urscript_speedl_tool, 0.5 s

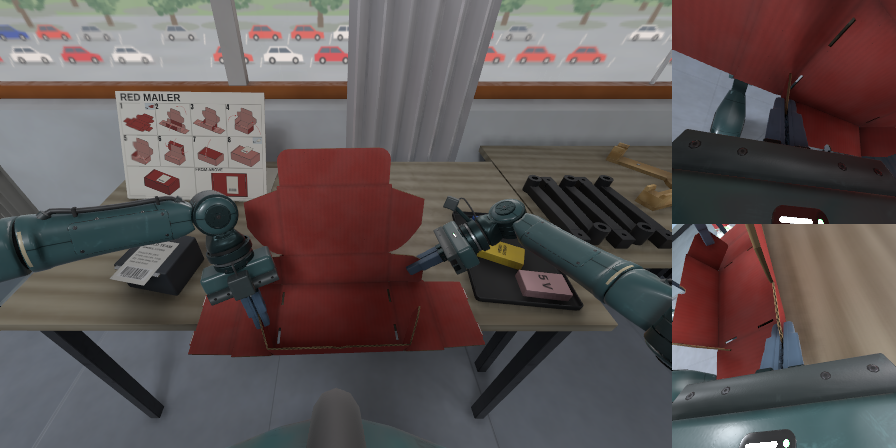R 164 489 418, -82 57 -10, 5 24 97, 2. L -132 472 284, 25 93 -29, 92 -13 37, 2. Base. Head 0 41. Camera 534, 0 66 75, 100 0 0

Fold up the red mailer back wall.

speedl(in_tool([0.000, 0.000, 0.000, 0.00, 0.00, 0.00]), a=5) # right
rq_move(255) # right
speedl(in_tool([0.000, 0.000, 0.000, 0.00, 0.00, 0.00]), a=5) # left
rq_move(204) # left
set_base([0.000, 0.000, 0.000])
set_head([0.00, 0.00])
